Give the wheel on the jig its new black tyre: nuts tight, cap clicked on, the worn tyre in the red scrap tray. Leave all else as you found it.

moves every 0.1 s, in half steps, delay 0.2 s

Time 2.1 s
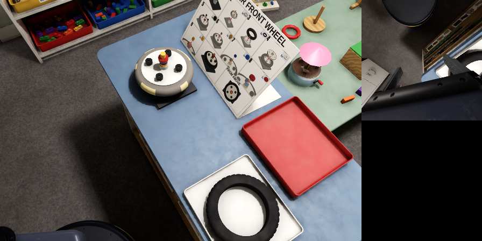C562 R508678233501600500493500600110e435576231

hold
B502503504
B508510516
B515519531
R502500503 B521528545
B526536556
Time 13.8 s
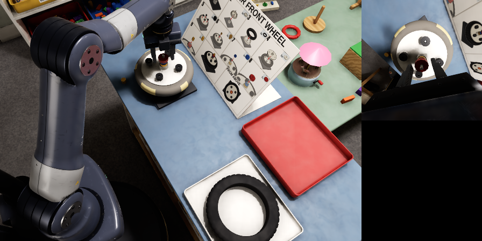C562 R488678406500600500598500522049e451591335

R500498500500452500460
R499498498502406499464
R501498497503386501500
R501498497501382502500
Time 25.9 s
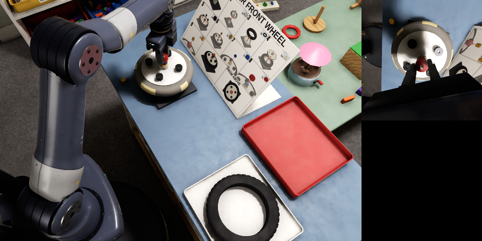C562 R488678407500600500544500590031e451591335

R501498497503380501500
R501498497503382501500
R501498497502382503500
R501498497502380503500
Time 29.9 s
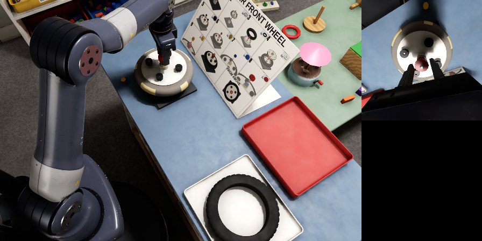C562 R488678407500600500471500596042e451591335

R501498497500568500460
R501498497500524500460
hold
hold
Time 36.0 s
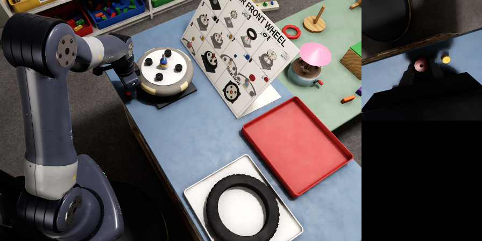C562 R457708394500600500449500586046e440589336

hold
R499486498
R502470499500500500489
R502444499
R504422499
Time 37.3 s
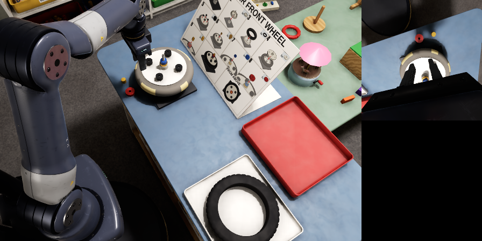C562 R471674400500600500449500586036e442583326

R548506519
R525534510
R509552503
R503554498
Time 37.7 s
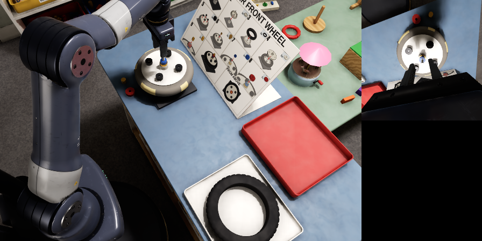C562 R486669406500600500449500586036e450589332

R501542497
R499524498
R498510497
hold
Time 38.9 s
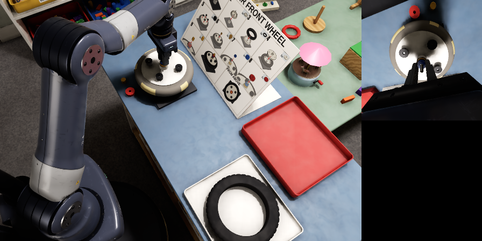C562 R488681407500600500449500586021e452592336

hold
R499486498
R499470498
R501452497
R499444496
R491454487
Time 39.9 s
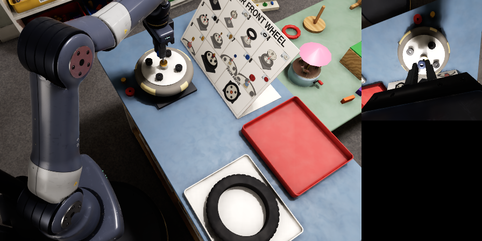C562 R486669404500600500449500586021e449588331

R435556428
R441566433
R448578439
R461590456
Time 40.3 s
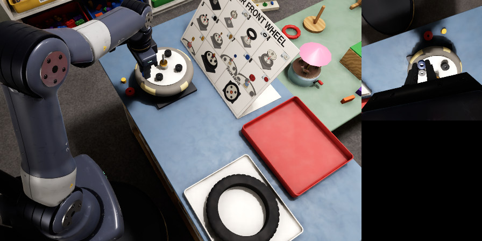C562 R472680389500600500449500586021e442581322

R477596472
R487586484
R496564493
R501542497
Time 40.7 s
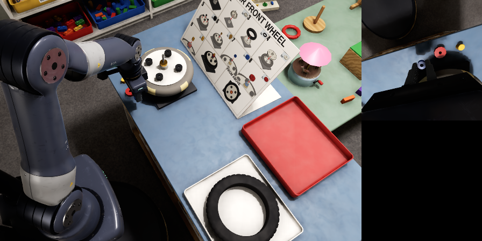C562 R465698381500600500449500586021e441582323

R501524497502500499515
R501510497
hold
hold
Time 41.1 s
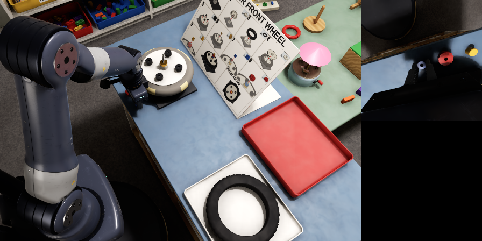C562 R464708381500600500449500586026e444585329

hold
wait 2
R500484500500500500505
R500466500
R502438499
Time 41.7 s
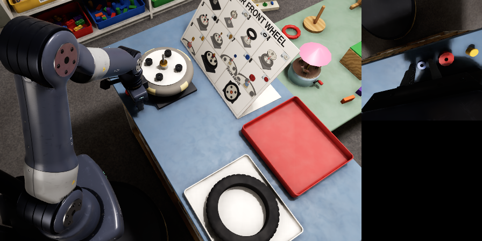C562 R464708381500600500449500586036e444585329

R507416503
R515400516
R527398530
R541404545
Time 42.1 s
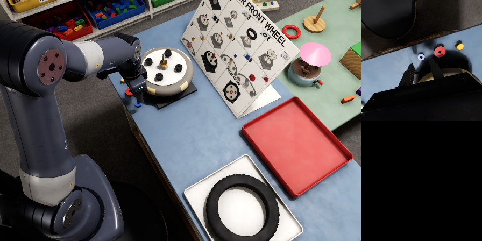C562 R465694382501600500449500586041e441581322

R554416556
R562428565
R565440570
R560460566
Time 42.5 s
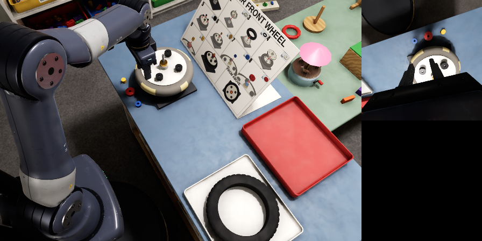C562 R475674392501600500449500586041e442580320

R550486553501500502500
R532522534
R517552515
R505566504
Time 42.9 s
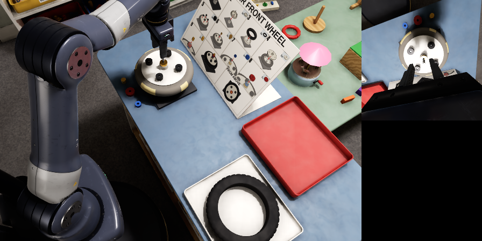C562 R485667404500600500449500586041e449587330

R502564499
R501548497
R501528497500500500460
R499512498
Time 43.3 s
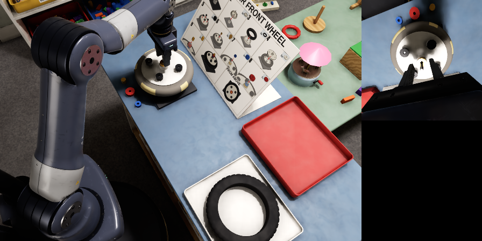C562 R488681406499600500449500586041e452592335

hold
hold
hold
hold
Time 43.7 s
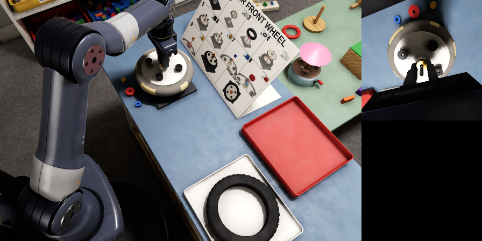C562 R487683407499600500449500586025e452593336

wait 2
R501484497
R501468497
R501450497
R501438497
R501434497
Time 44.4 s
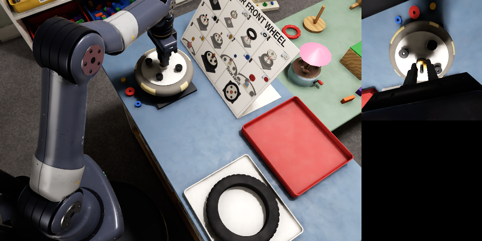C562 R488680406499600500449500586025e452592335

R498442494
R491464479
R484490461
R476520439
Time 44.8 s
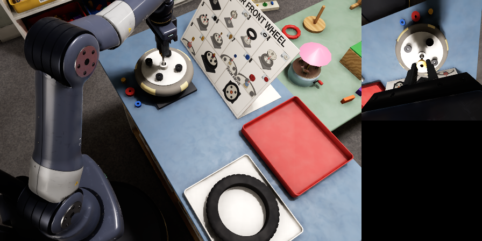C562 R488669406500600500449500586025e450589332

R471540423
R464554413
R463558412
R464564413
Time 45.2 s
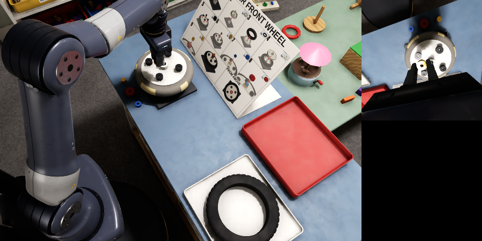C562 R483671394500600500449500586025e446583324

R468568416
R471574428
R476582439
R486578461
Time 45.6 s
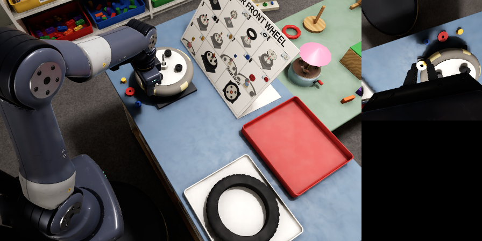C562 R475685376500600500449499586025e442578315

R493564483
R498544494
R499524498502500499515
R500508500
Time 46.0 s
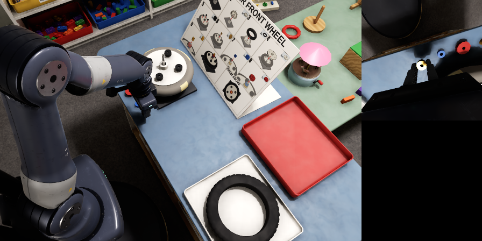C562 R472700368499600500449500586025e444580318

R499502498
hold
hold
hold
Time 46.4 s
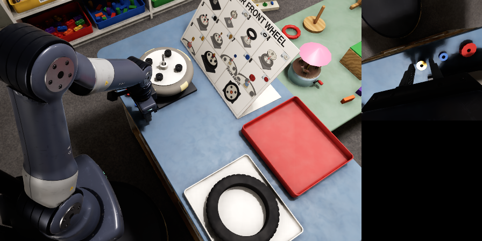C562 R472705368500600501449499586040e445581320

hold
hold
R500498500
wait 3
R502486499
R502470499500504500500
R501450502499526498500
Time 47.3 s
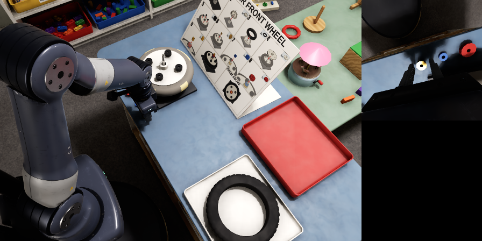C562 R472705368500600501449499586040e445581320

R503438505497550499500
R506434513500572500500
R512438521500588500500
R515448531500594500500
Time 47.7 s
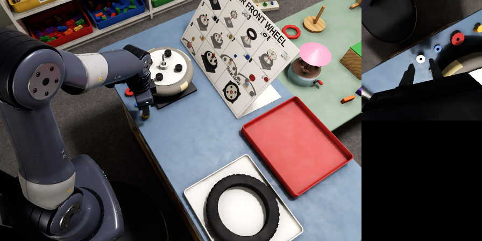C562 R472694369500600500472500596040e442578315

R519454540500596500500
R523462545500594500500
R526468550500594500500
R527476552500594500500
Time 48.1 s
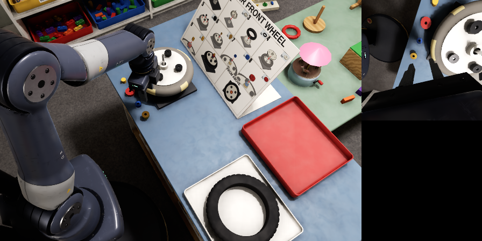C562 R476682377500600500541500591040e441578313

R526482554500592500500
R525496553500584500500
R523512545500566500500
R515530526500540500500
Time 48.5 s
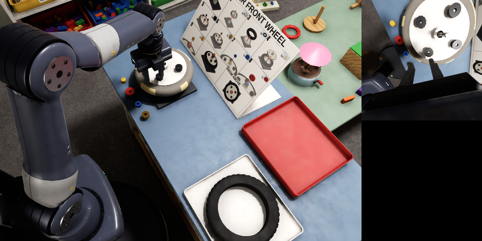C562 R481678387500600500586500551040e445581320

R507540510500518500500
R501534502
R499520498502500499500
R501508497
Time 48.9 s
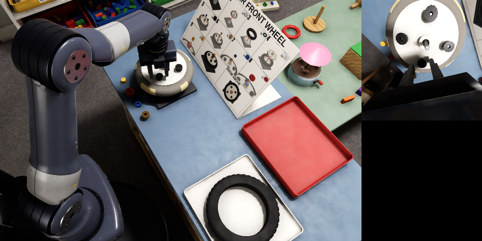C562 R484685394500600499598501520040e449586327

hold
hold
R499498498
R499498498500500500460
hold
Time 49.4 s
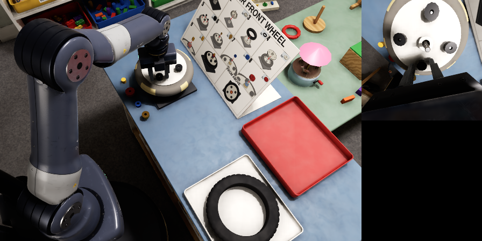C562 R484687394500600500598500520040e449586328

R502500499500492500500
R501500497500450500500
R501500497501406502500
R501498497501386502500
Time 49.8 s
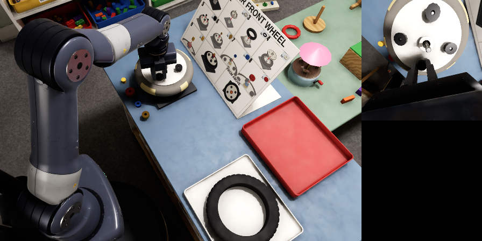C562 R484687394500600500596500527022e449586328

R501498497503384501500
R499500498503382501500
R499498498500382500500
R499498498500382500500
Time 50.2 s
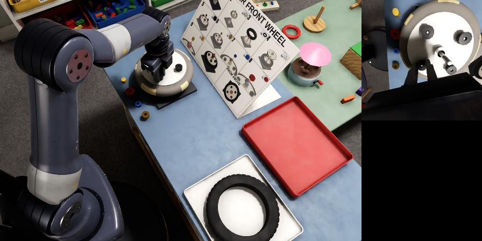C562 R485687394500600500544500590022e449586328

R499498498501378502500
R499498498503380501500
R499500498503382501500
R499498498501382502500
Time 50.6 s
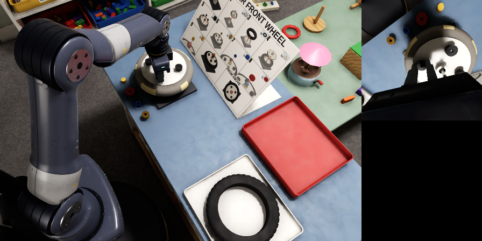C562 R484687394500600500458501591022e449586328

R500498500501380502500
R499500498501382502500
R499500498501382502500
R499500498501384502500
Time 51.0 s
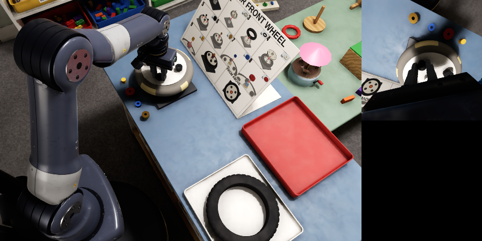C562 R484686394501600500403501525022e449586328

R499500498499382503500
R499498498499382503500
R499500498501380502500
R501500497501382502500
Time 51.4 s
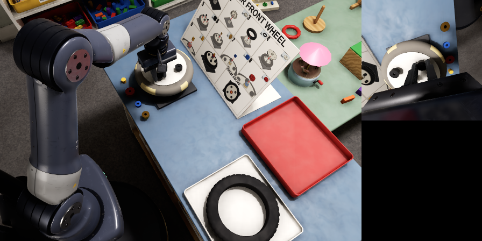C562 R484686394501600500419501441022e449586328

R501500497500380500500
R501498497500382500500
R499498498500382500500
R499498498501380502500
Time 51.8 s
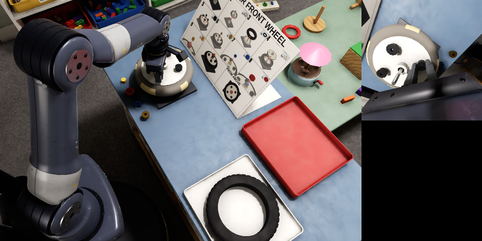C562 R484686394500600500494500400022e449586328

R499498498501388502512
R501500497500430500500
R501500497500474500500
hold
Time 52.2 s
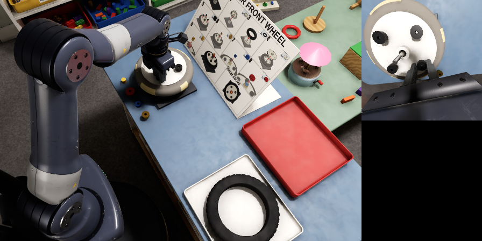C562 R484686394500600500565500424027e449586328

R501498497501510502500
R499498498500550500500
R499498498500594500500
R499498498500616500500
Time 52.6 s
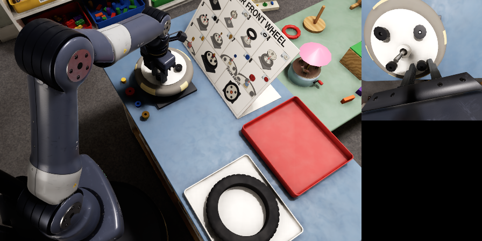C562 R484687394500600500571500430034e449586328

R501498497499620498500
R501498497499620498500
R501498497500620500500
R501498497500622500500
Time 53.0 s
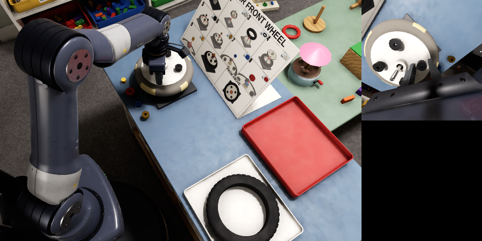C562 R484687394500600500502500400034e449586328

R501498497500620500500
R499498498500620500500
R499498498498618501500
R500500500498618501500
